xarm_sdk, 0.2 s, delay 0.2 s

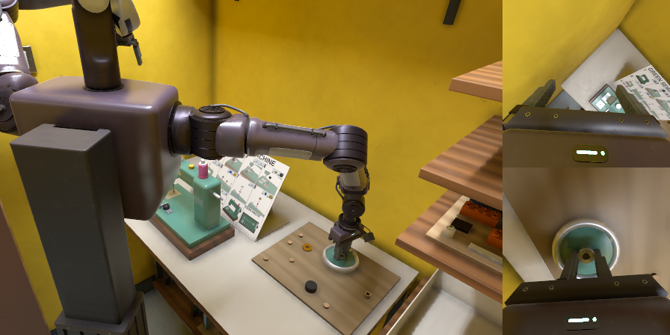R 274 -630 38, 0 0 -100, -61 79 0, 28. L 601 213 554, 39 -1 -92, 0 -100 0, 110. Base. Camera -601 -372 822, 87 7 -48, 11 -99 6
right.set_servo_cartesian([273.8, -630.3, 38.2, 179.9, -0.1, -142.3])
right.set_gripper_position(213)
left.set_servo_cartesian([601.3, 212.8, 554.2, 179.7, -22.8, -0.2])
left.set_gripper_position(850)
base.move(0.0, 0.0, 0.0)

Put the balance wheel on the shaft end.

right.set_servo_cartesian([257.6, -631.6, 50.1, 179.4, -0.4, -143.9])
right.set_gripper_position(4)
left.set_servo_cartesian([601.2, 212.8, 553.8, 179.7, -22.8, -0.2])
base.move(-0.2, 0.0, 0.0)
